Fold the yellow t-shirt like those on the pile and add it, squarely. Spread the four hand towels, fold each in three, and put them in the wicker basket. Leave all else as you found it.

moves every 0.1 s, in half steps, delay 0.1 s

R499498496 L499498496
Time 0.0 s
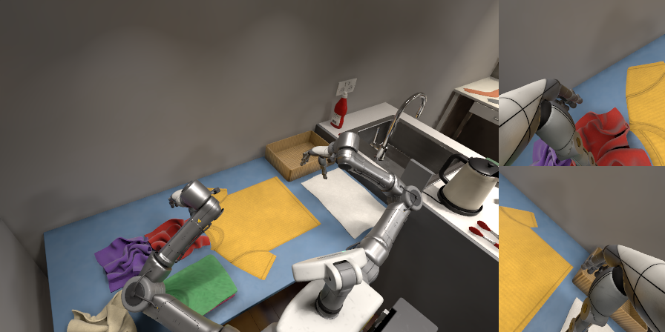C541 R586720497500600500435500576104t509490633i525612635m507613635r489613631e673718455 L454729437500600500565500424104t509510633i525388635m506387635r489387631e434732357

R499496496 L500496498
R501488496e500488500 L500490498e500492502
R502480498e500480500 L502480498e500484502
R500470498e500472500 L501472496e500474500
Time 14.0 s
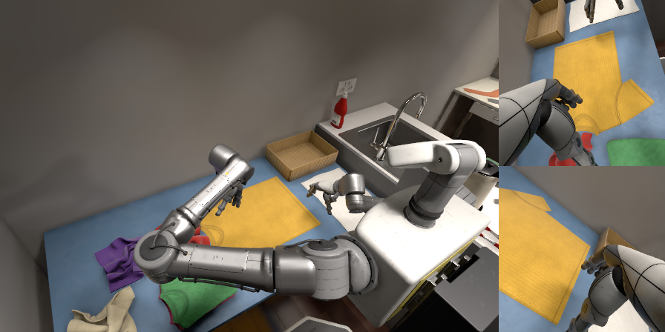C541 R591740466500600500448500585104t509490633i525612635m507613635r489613631e685725450 L495708426479590461457455422104t509510633i525388635m506387635r489387631e458665348

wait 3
R504500499
R504500501
hold
hold
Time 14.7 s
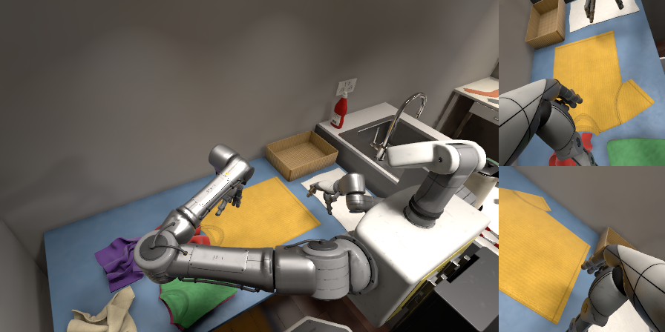C541 R591740466500600500448500585104t509490633i525612635m507613635r489613631e686725450 L495708426479590461457455422104t509510633i525388635m506387635r489387631e458665348

Rt500501500i500499500m500499500r500499500 L503504495504494499500t500499500i500501500m500501500r500501500
Rt500505501i500497501r500496500 L507510491506486497500t501496501i500504501m500504500r500504500
R500500498t500519504i500490503m500493501 L512518484509478494500t501494500i500505500m500505500r500505500
R500504498t501503500i500497500m500497500r500498500 L515526479513472494500t501494500i500506500m500506500r500506500
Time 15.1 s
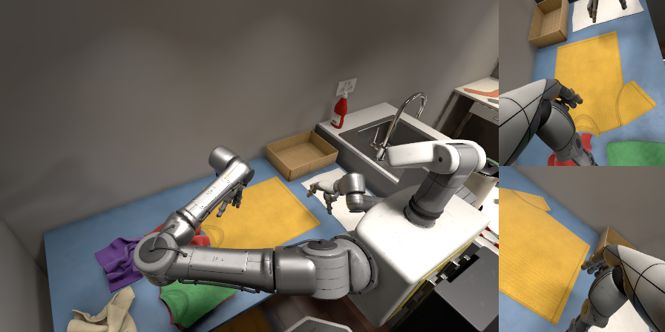C541 R591740466500600500448500585104t509492633i525611635m506612635r489612631e686725450 L496709426481590462460457419103t509508633i525389635m506389635r489388631e458666346

R500508498t500501499i500498499m500496500r500496500 L517532477514468496500t501496500m500505500r500505500
R502510498i500501499m500496500r500495500 L521536477514468498500t501495500i500505500m500506500r500506500
R502512500t500501499i500498499m500496500r500495500 L523538476514470498500t501494500i500505500m500505500r500505500
R500514500t501504500i500495500m500496500r500495500 L525542478514472498500t501493500i500507500m500506500r500506500
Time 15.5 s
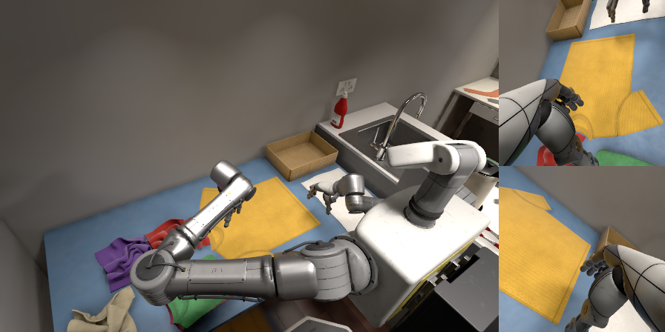C541 R591742466500600500448500585093t510498634i525606636m506607636r489607631e686725449 L499716422492594468478467408090t510502634i525396635m506396635r489395631e458671337

R500516498t501505500i500496500m500496500r500495500 L527544478514472498500t501495500i500505500m500505500r500505500
R500516498t501504500i500495500m500496500r500495500 L528544475512472498500t501495500i500505500m500506500r500506500
R500514500t501504500i500495500m500495500r500495500 L525538478510476500500t501495500i500505500m500505500r500505500
R502512500t501504500m500495500r500496500 L522530484508482501500t501495500i500505500m500505500r500505500
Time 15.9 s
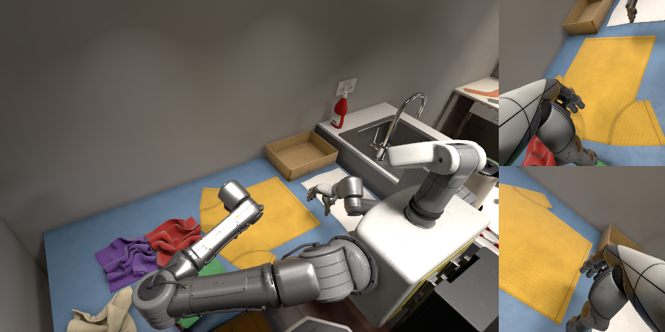C541 R591745466500600500448500585082t511503634i525601636m506601636r489600631e687726447 L505725418500597476498476403075t511494634i525403635m506403635r489402631e461680328

R502510500i500496500m500495500r500497500 L523524492508488501500t501495500i500505500m500505500r500505500e533580489
R502510500t500510500i500495500m500498499r500495500 L521524493508488501500t501495500i500505500m500505500r500505500e594680491
R500510498t500501500i500499500m500499500r500499500 L518528487506486501500t501495500i500505500m500505500r500505500e664744498
R500512498t500502500i500498500m500497500r500497500 L517534479504482501500i500504500m500505500r500505500e695720506
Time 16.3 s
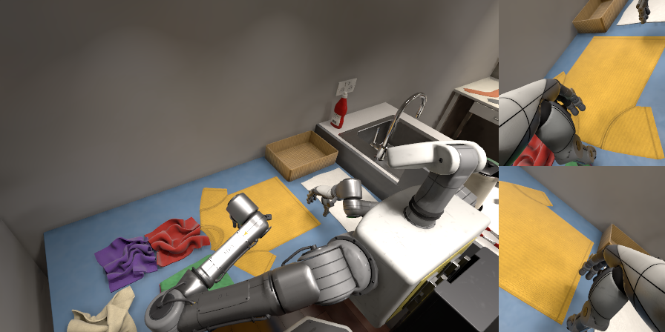C541 R591748466500600500448500585072t512508634i525595635m506596635r489596631e688726446 L509731416502599483509483402063t512488634i525410635m506409635r489409631e470701324

R502512500t500508500i500495500r500496500 L519534479505482503500t500490500i500506500m500503500r500506500e675652507
R502516500t501521498i499488499m500494499r500495500 L525540478505480505500t500500501i500501500m500501500r500501500e645598493
R500520498t500501500i500499500m500498500r500498500 L531550477507478505500t500498500i500503500m500503500r500503500e619564469
R498524498t500498500i500499500m500496500r500496500 L536560474509474507500t500498500i500504500m500505500r500505500
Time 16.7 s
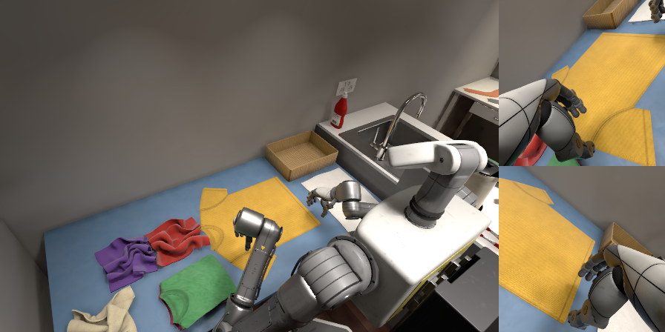C541 R591751466500600500448500585057t513517634i524589635m506592635r489591631e689727445 L513739412504599488523488403051t513481634i525415635m506413635r489415631e506736323

R498530498t499496500i501498500m500495500r500495500 L540566471509474507500i500505500m500505500r500505500
R498534498t500503500i500494500m500491500r500491500 L546570470509474507500t501496500i500505500m500505500r500505500
R500538498i500495500m500490500r500495500 L548574472509476505500t501496500i500504500m500505500r500504500
R500536500t501504500i500495500m500494500r500495500 L545568475509478505500i500504500m500505500
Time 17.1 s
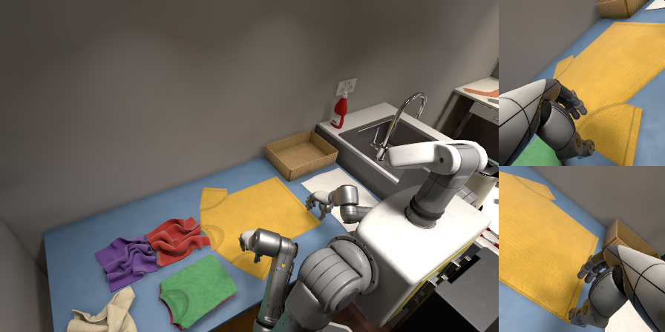C541 R590758466500600500448500585050t513518634i525584635m506584635r489584631e690728442 L522754406502600496544496410043t514479634i525420635m506419635r489420631e532743306

R500528500i500495500m500495500r500495500 L535554480507484503500t500497500i500502500m500501500r500502500
R498516498t500503500i500495500m500497500 L522534486503490504500t501488498i500507499m500503499
R500506498t500503500i500496500m500497500 Lt500499500i500501500m500501500
Rt500503500 L502502498500500500500t500497500i500502500m500502500
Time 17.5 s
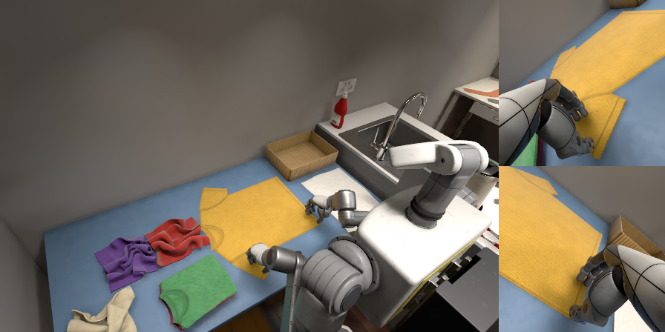C541 R590764466500600500448500585041t514522634i525579635m506578635r489579631e690729440 L528763403500600500552500415035t515474634i525424635m506423635r489423631e542743300

Rt500508499i500496499m500498499 Lt499505501i500497501m500499501
R500498498t500500501i500499500m501500500 Li500498500
Rt500503500i500498500m500499500
Rt500498501i500501501m500501501
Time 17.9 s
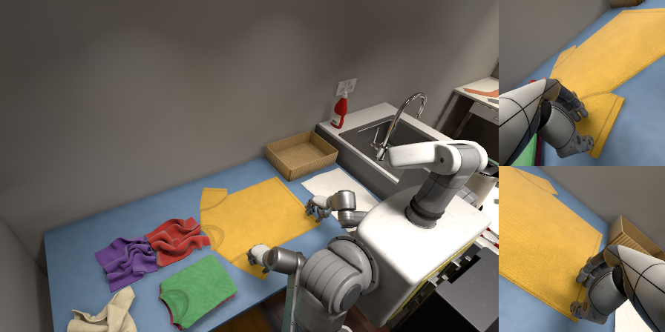C541 R590764466500600500448500585032t515527634i525575635m506576635r489578631e690729440 L528764403500600500552500415034t515474634i525424636m506423636r489423631e542743299

R498498498i500501500
hold
Rt500499500
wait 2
R502502498 L500504498502500500500
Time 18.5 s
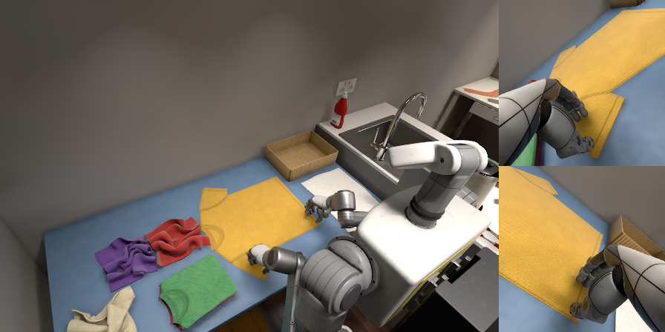C541 R589764466500600500448500585036t514525634i525576635m506577636r489578631e690729440 L528764403500600500552500415036t514475634i525424635m506423636r489423631e542743299

R502508498 L499510496
R501512496502498502500 L499514494504500501500
R503516495505498503500 L499516494505500503500
R504514497e511498494 L499516496
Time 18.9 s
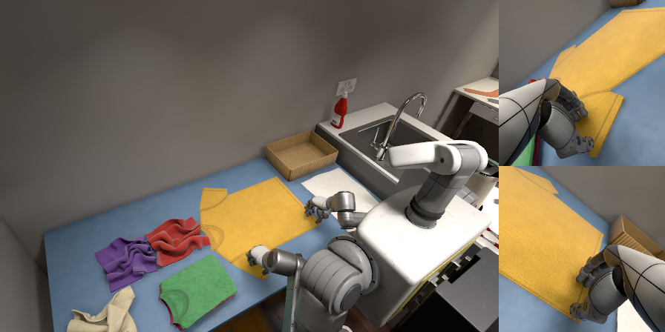C541 R590766466500600501447499585036t514525634i525576635m506577636r489578631e691729439 L528766403499600501552501415036t514475634i525424635m506423636r489423631e542742297

R504510497502500502500e506498499 L500512498504498501500
R500504500
L500500498
hold
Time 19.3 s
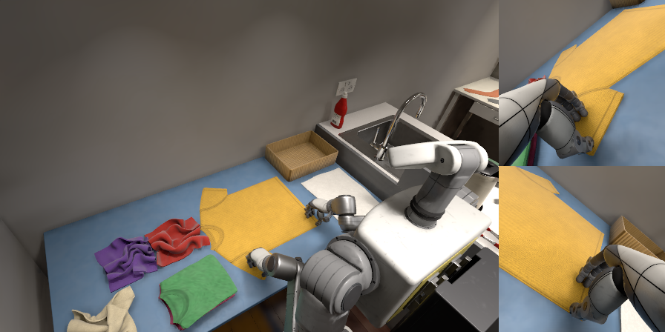C541 R590768466498600503447497585036t514525634i525576635m506577636r489578631e692729438 L528768403498600503553504415036t514475634i525424635m506423636r489423631e544742295

hold
hold
R502500498 L500502498
R502502498
R500504498 L500504498
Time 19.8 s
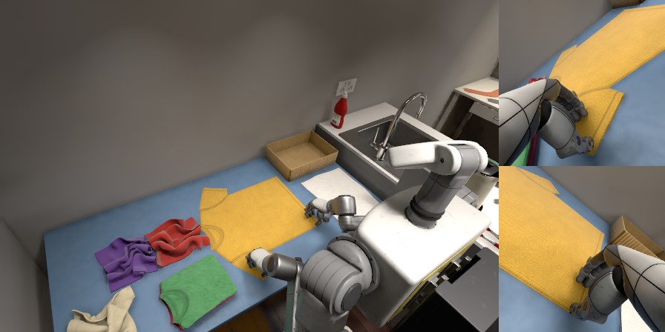C541 R590768466498600503447497585036t514525634i525576635m506577636r489578631e692729438 L528769403498600504553504415036t514475634i525424635m506423636r489423631e544742295

hold
R500502498 L500504498
R500504500t500502500m500498500r500498500 Lt500498500i500501500m500503499r500502500
Rt500505499i500499500r500496500 L500502500t500496499m500502499r500504500
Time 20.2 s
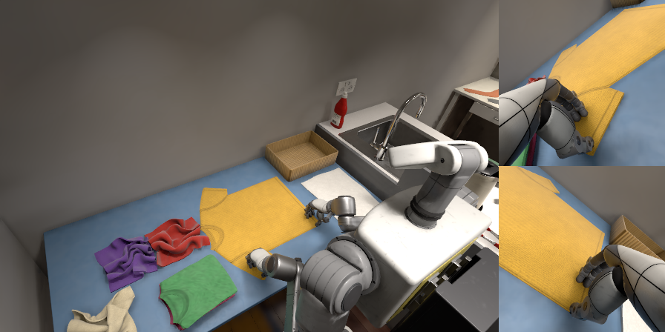C541 R590769466498600503447497585036t514525634i525576635m506577636r489578631e692730438 L528769403498600504553504415036t514475634i525424635m506423636r489423631e544741295

R498504502t501515497i499494499m500496499r500494500 L498502502t501486497i499507499m500505499r500506500
R497504505t503528492i499486497m500492498 L497504505t503472491i499515496m500508497
R497502505t504538485i498479494m500489496r500497500 L497502505t504462484i498522493m500512496
R498500502t503533484i498480493m500488496r500497500 L498502502t503468485i498519493m500511496r500503500
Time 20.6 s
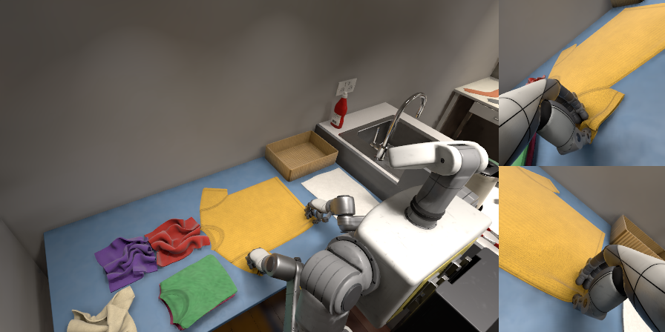C541 R589770467498600502447497585001t519549628i524564633m506569633r489572631e692730438 L527770404498600503553504415001t519452628i524436632m506432632r489429631e543742296

R498500502t501521489i499485494m500490497r500495500 L498500502t501479490i499515495m500508498r500504500
R498502502t501518491r500495500 L498502502t501481491i498517494m500506499r500505500
R496502503t501519490i498483494m500494498r500495500 L496504503t501480490i498518493m500506499r500505500
R496502503t501518491i498483494m499494498r500496500 L497504505t501480490i498519493m500507498r500505500
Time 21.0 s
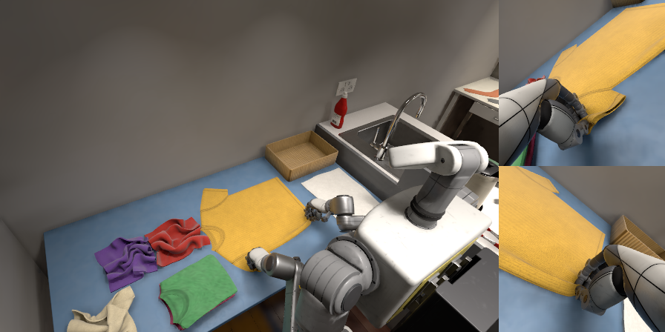C541 R589770468498600503447497585000t519552628i525565633m507564632r489567631e691730439 L527770404498600504553504415000t519449628i524434634m506437632r489433631e543742296

R497502505t501520489i498481493m499492498 Lt501479489i498520493m499507498
R499504504t502522489i498481493r500498500 L497504505t502478488i498521492m499508497r500503500
R499504504t502523487i497480492m500492497r500498500 L497506505t502477487i497522491m499508497
R499504504t502524487i497479492m500492497r500497500 L497506505t502475486i497523491m500508497r500502500
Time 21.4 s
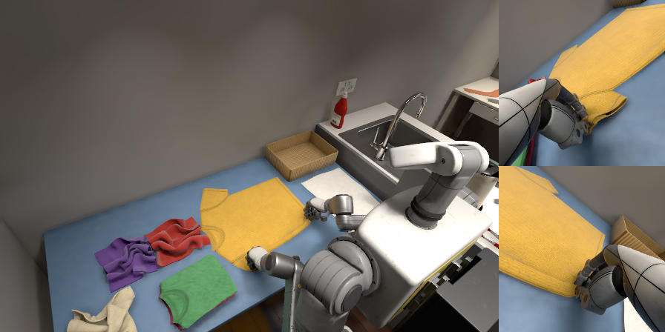C541 R588770469498600503447497585000t519552628i525564634m506562633r489563631e691730439 L526770405498600504553505415000t519449628i525435634m506439633r489438631e543742297

R499504504t502525486i497478491m500491497 L496504503t502475486m500508497
R498504502t502525485 Lt502475486m500508497r500502500
Rt503526485i495478490m500490496r500498500 Lt503473485i498524490m500509497r500502500
Rt503527484i496477490 L498506498498500500500t503473485
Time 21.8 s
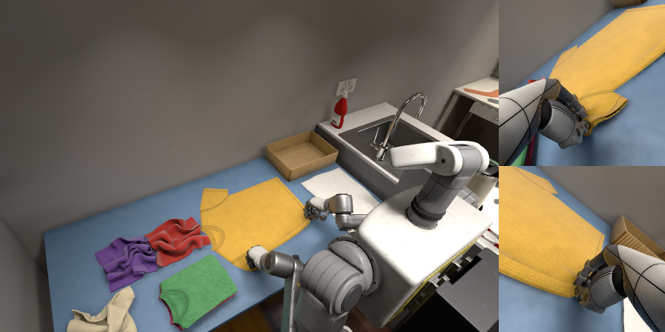C541 R588770469498600503447496585000t519552629i525563634m506561634r489561631e690730440 L526770406498600504553505415000t519449629i524435635m506440633r489440631e542742298

R500504500t503527485 Lt503473485i496525489m500509496
Rt503526485 L500504500t502475485i490522490m500511495r500502500
Rt503526484 Lt502475485
R502504500t503526484i503474489m500491496r500499500 Lt502475485m500512495r500502500
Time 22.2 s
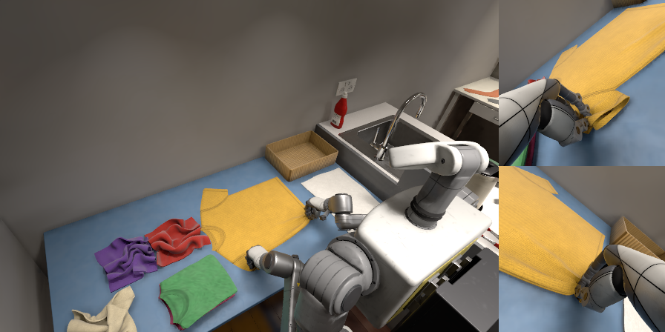C541 R588769469498600503447496585000t519553629i518565635m505559634r489559631e690730440 L526770406498600504553504415000t520446628i532439634m506439634r489442631e542743298

Rt503526484 Lt503474485i488519492r500502500
Rt503526484 Lt503474485
Rt503526485m500490495r500499500 Lt503475485i491523490
Rt503526485m501489495r500498500 Lt502476485i496529487m500513494
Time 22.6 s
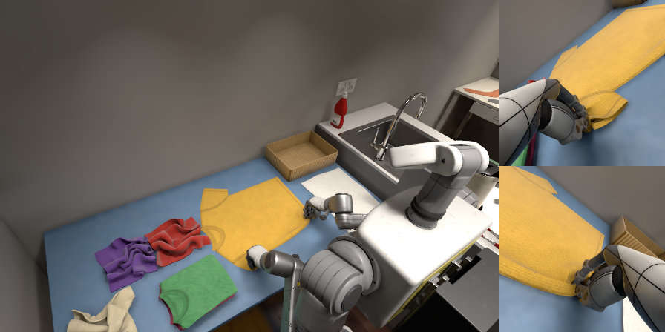C541 R588769470498600503447496585000t520554629i529562635m505560634r489558631e690730440 L526769406498600504553505415000t520444628i519433637m506441635r489444631e542743298

Rt503526485 L497504496t502475485
R500500498498500498500t503526484 L497496496496500499500t502476485i501531486
R500496498495500497500t503526484m499488494 L498482500495500497500t502476485r500501500
R498490500493500495500t503526484i491476489 L495464507493500497500t502475485
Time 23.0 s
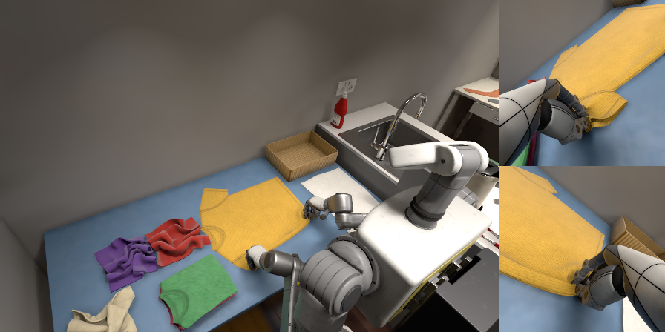C541 R588769470499600501447498585000t520555629i530562635m507560635r489556631e690729440 L525768406499600502553502415000t520444628i524433637m506441635r489444631e541743300

R498484500493500495500t503526484 L494452511491500497500t502475485
R498484502493500495500t503526484m500487494 L492452513491500495500t502475485
R497484505493500495500t503527484r500499500 L490454516493500495500t502475485i496531486
R495484507493500497500t503527483i493475488 L487456522493500495500t502475484m499513494
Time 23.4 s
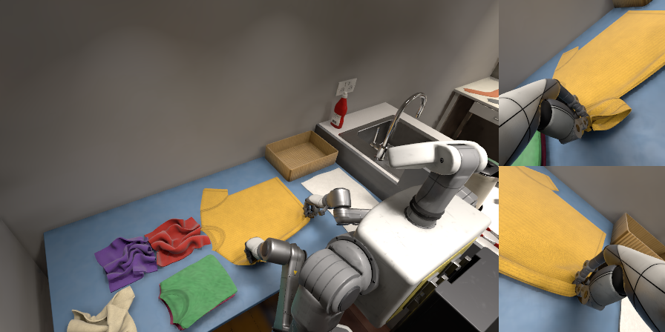C541 R587766470502600496447504585000t520555629i528563636m507561635r489556631e687728444 L524758409502600497553497415000t520443628i525433637m506440635r489445631e537745310

R495484507493500497500t503527483 L482460527491500497500t502475484
R495486507493500495500t503527483i493474488m499486493 L480462529491500497500t502475484r500501500
R493486509495500495500t503527483 L481464531493500495500t502475484
R493488509495500495500t503527483 L479468534493500495500t502476484
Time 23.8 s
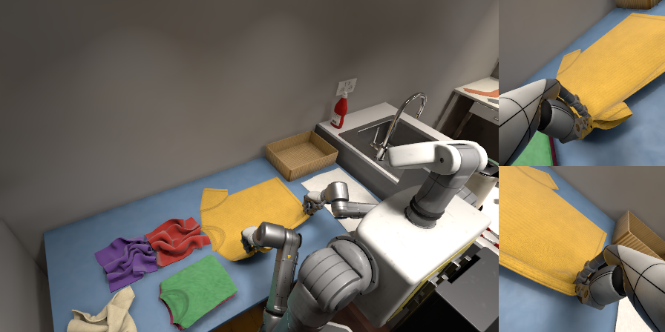C541 R586764472505600492447510584000t520555629i527564636m507561635r489555631e685727447 L521751414505600492553491415000t520442628i527435637m505445634r489445631e533746322

R493488509493500497500t503527482i494472487r500499500 L477472536493500497500t502476484m501509495
R493490509493500497500t503527482 L476478538493500497500t502476484e468490564
R492492511493500495500t503527482 L476482540495500497500t502476484
R492492511493500495500t503527483 L474484541495500497500t502476485
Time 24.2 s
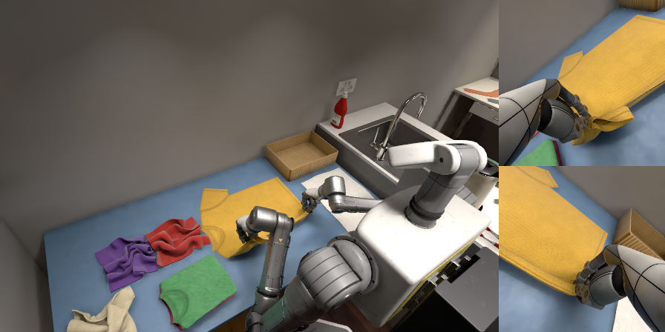C541 R585762474508599487448516584000t520555629i526564636m506560635r489555631e681726451 L515746423508599487552485416000t520442628i527435637m506445634r489446631e525744339

R492494511493500497500t503528482 L474486541493500497500t502476485
R494496511495500497500t503528482 L474490541493500497500t502476485
R494496511495500497500t503528482m499486493 L474494541495500497500t502476484i493530486
R494498511495500497500t503528482 L474500543495500497500t502476484r500501500
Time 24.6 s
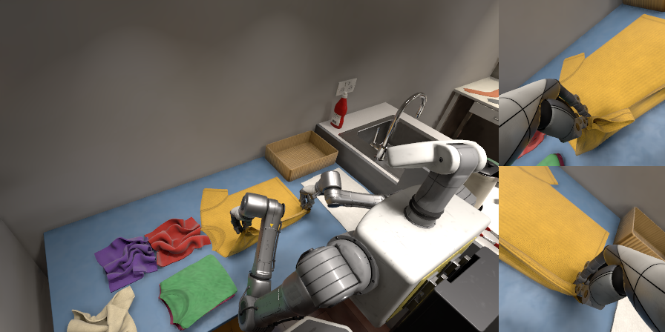C541 R583761477511598483448520583000t520555629i526564636m506560635r489554631e678725453 L510744431511598483552480417000t520441628i527435637m506445634r489446631e522742348

R492498511493500497500t503528482 L474504541495500497500t502476485
R492498511493500495500t503528482 L474506541493500497500t502476485
R494498511493500495500t503528482 L474508541493500497500t502476485
R494500511495500497500t503528482 L474512541495500497500t502476484i493531486
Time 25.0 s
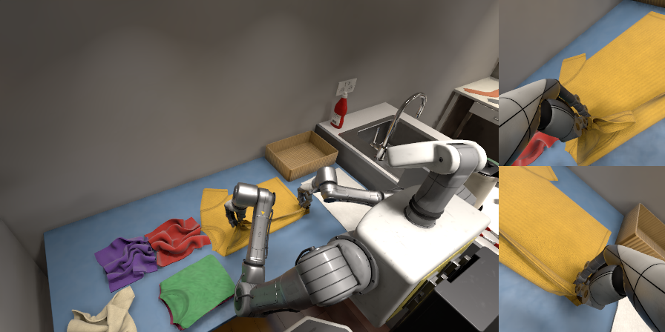C541 R582761479514597478449526582000t520555629i526564637m505560635r489554631e675724456 L505745440513597478551474418000t520441628i527434637m506445634r489447631e518738357

R494502511493500497500t503528482 L476516538495500497500t502476484m500510495
R493504509493500497500t503528482 L477520536495498497500t502476484
R493504509493500495500t503528482 L479526534495498497500t502476484
R493506509493500495500t503528482 L479530532495500497500t502476484
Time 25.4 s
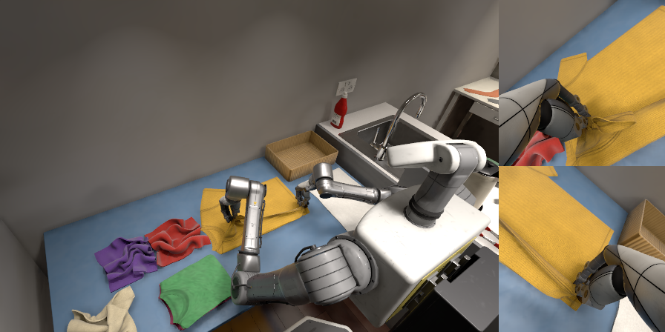C541 R580762482516595473450531581000t520555630i526564637m505560635r489554631e672723458 L499749449517595473550468420000t520441628i527434637m505445634r489447631e515735365

R493506509493500495500t503528482 L480534529495500497500t502476484
R495508507493500497500t503528482 L484538525493500497500t502476484
R497508505493500497500t503528482 L487542520493500497500t502476484
R498510502493500495500t503528482 L490542516493500497500t502476484
